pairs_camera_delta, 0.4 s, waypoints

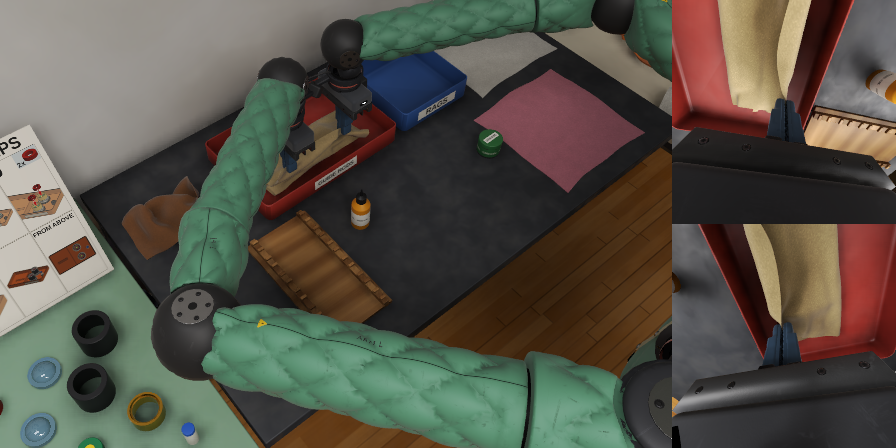R 17 -198 1404, 0 59 81, -63 -63 46, 2. L -90 -117 1345, 0 59 81, 63 63 -46, 2. Base. Camera 1091, 0 -59 -81

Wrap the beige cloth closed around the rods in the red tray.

R: position x=+0 y=-1 z=-3 grip=-1 | L: position x=+1 y=-1 z=-3 grip=-2 | base forward=+0 left=+0 turn_left=+0.0
